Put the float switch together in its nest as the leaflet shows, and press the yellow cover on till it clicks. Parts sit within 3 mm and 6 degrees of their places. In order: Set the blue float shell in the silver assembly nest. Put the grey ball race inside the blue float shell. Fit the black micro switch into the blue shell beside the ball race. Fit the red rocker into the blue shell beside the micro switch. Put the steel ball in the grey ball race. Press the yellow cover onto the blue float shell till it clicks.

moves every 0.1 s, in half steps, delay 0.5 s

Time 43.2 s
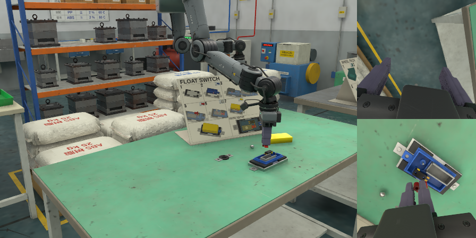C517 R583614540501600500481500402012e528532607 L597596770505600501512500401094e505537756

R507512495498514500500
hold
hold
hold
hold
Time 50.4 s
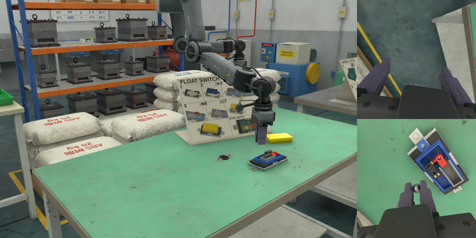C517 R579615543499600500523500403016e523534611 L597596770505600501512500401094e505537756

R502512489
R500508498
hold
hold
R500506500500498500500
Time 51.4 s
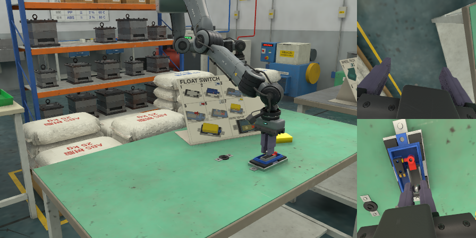C517 R581617527500600500562500422016e531523589 L597596770505600501512500401094e505537756

R500502500
hold
hold
hold
R500500500500500500540
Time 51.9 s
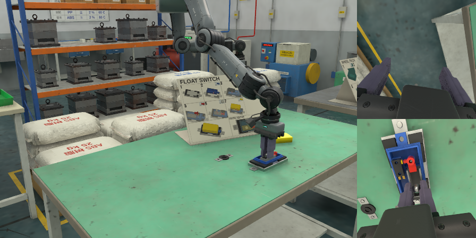C517 R580620526500600500563500422016e532522587 L597596770505600501512500401094e505537756

R500500500500500500540
R500500500500500500540
R500500500500500500540
R500500500500500500540
R500500500500500500540
R500500500500500500532
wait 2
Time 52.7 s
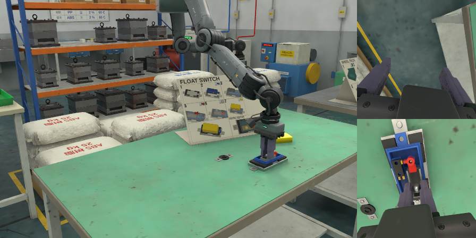C517 R580620527500600500563500422024e532522587 L597596770505600501512500401094e505537756

hold
hold
hold
R509480513500502500500
R516464531500506500500
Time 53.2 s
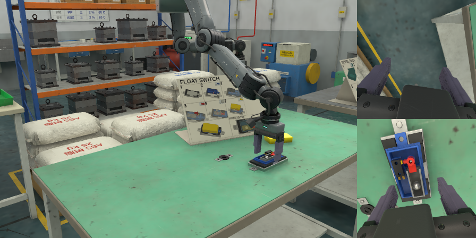C517 R580620527500600500563500422078e532522587 L597596770505600501512500401094e505537756

R526474562500512500500
R537492587500516500500
R548500599500522500500
R550500600500526500500
R548500603500526500500
R546502601502528500500
R545502595502526500500
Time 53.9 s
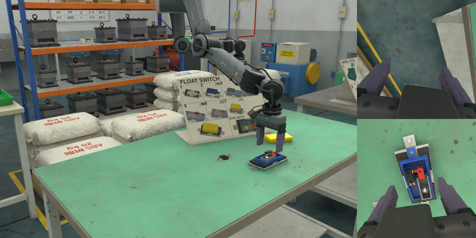C517 R585615536500600500558500418078e529527595 L597596769505600501512500401094e505537756

R543500587500522500500
R538500578500518500500
R532500571500516500500
R528500560500512500500
R524504550500508500500
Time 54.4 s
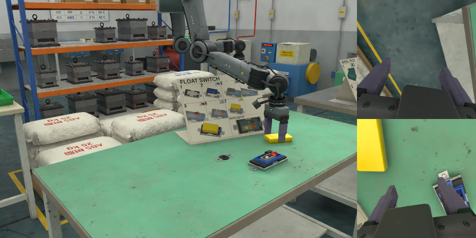C517 R598615564500600500536500407078e528534613 L597596770505600501512500401094e505537756

R519510537500506500500
R513516526500504500500
R505518513
R501514504
R500508500
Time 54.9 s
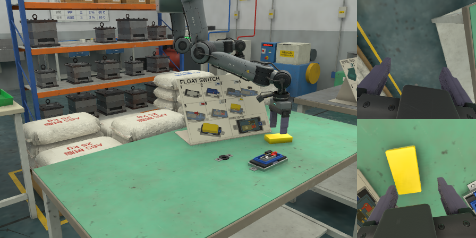C517 R607615584500600500521500402078e529535622 L597596770505600501512500401094e505537756

hold
hold
hold
R500516500
R500530500
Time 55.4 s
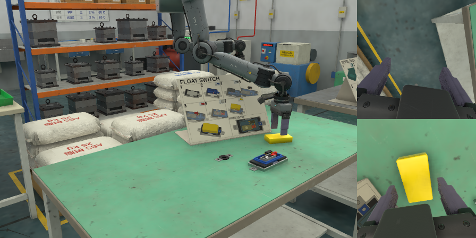C517 R609619589500600500518500402078e530535623 L597596770505600501512500401094e505537756

R500530500
R500524500
R500518500
R500514500
R500508500
hold
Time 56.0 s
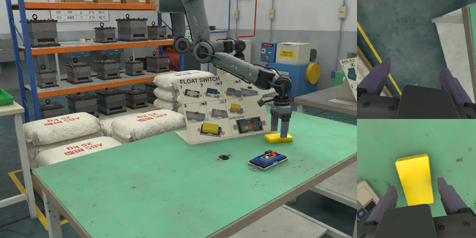C517 R609623589500600500518500402078e532535622 L597596770505600501512500401094e505537756

hold
R500500500500500500472
hold
hold
hold
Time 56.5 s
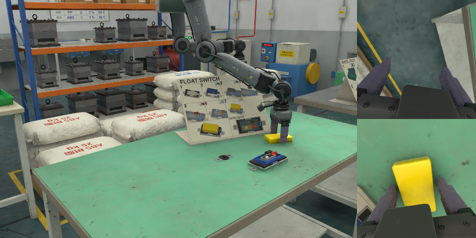C517 R609627589500600500518500402078e534534621 L597596770505600501512500401094e505537756

hold
hold
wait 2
R500472500
R499444494500500500490
R486438472500494500500
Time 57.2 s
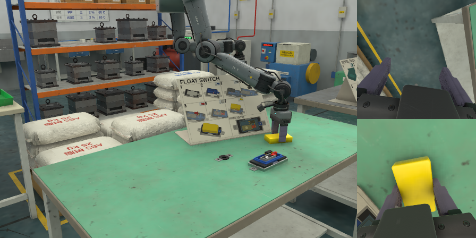C517 R609627589500600500518500402058e534534621 L597596770505600501512500401094e505537756

R473446444500486500500
R460468418500482500500
R455490405502476502500
R454500397500472502500
R454500397500472500500e502490457
R455500403500474500500
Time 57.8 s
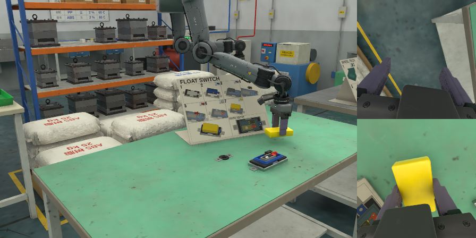C517 R608618587500600500520500402058e530535622 L597596770505600501512500401094e505537756

R459500414500476500500
R462498420498478500500
R466498429500482500500
R472500440500486500500
R478500447500490500500
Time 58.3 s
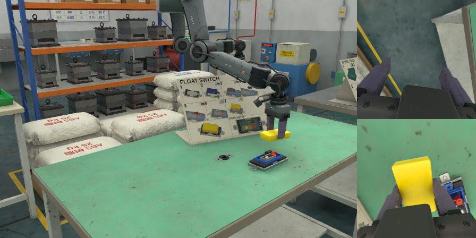C517 R596614560500600500542500409058e528534613 L597596770505600500512500401094e505537756

R480504459500494500500
R486508468500496500500
R491510483498496500500
R497510493
R498508498500500500500
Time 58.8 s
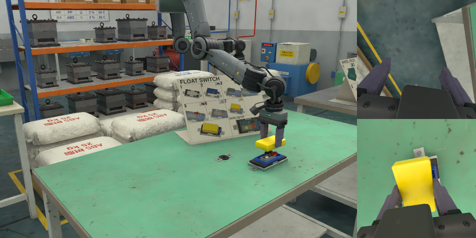C517 R587614539500600500559501419058e529529599 L597596770505600500512500401094e505537756

hold
hold
hold
R500506502
R500512502
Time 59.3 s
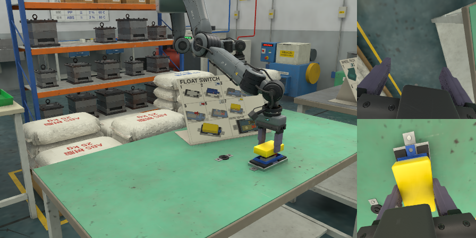C517 R583616532499600500563500422058e530526593 L597596770505600501512500401094e505537756

R500514500
R500512498
R500510500
R500510500
R500510500
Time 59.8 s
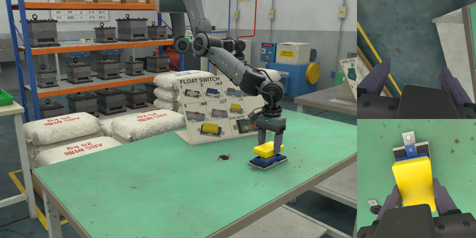C517 R583617532500600500563500422058e530526593 L597596770505600501512500401094e505537756

R502506498
hold
hold
hold
hold
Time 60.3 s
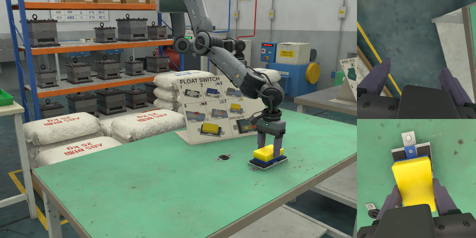C517 R583620532500600500563500422058e531525591 L597596770505600501512500401094e505537756

R500506502
R498512502
R497518505
R495522507
R495524507
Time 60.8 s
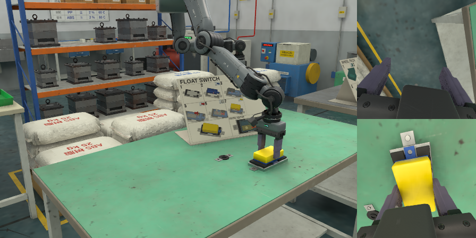C517 R583621532500600500563500422058e532524591 L597596770505600501512500401094e505537756

R495526507
hold
R495524507
R495518507
R497510505
